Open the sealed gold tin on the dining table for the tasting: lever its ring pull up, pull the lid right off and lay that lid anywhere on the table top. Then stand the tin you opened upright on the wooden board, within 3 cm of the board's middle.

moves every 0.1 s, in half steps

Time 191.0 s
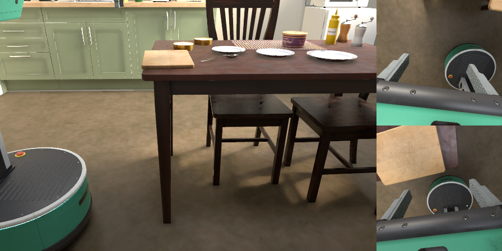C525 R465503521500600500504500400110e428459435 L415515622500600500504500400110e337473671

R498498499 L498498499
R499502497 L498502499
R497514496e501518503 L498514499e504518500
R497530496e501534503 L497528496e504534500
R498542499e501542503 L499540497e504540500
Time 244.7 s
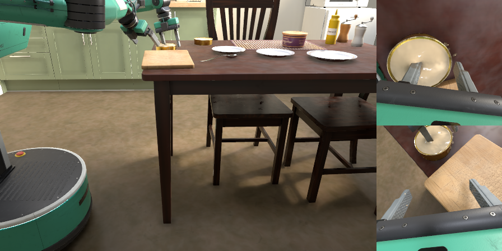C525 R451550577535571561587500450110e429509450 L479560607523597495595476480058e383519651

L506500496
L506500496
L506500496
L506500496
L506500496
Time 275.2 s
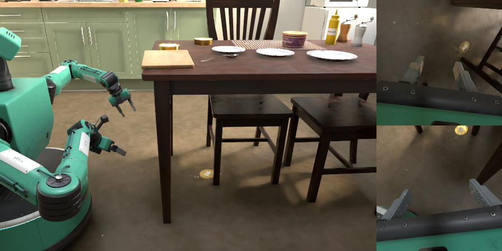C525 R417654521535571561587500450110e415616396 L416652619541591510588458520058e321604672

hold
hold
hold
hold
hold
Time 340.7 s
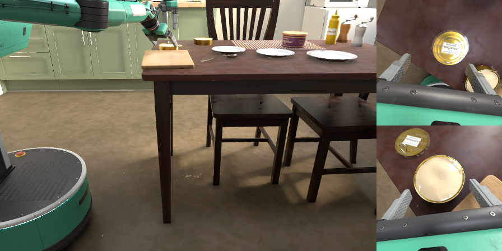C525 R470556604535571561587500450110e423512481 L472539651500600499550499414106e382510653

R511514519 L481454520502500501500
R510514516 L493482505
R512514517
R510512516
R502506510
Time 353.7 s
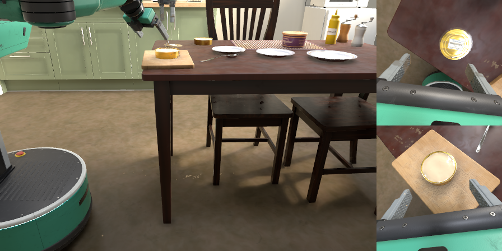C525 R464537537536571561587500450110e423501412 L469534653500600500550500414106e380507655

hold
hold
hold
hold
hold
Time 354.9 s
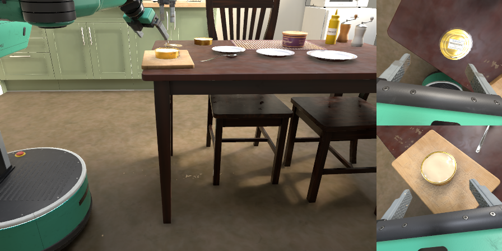C525 R464537537536571561587500450110e423501412 L469534653500600500550500414106e380507655

done
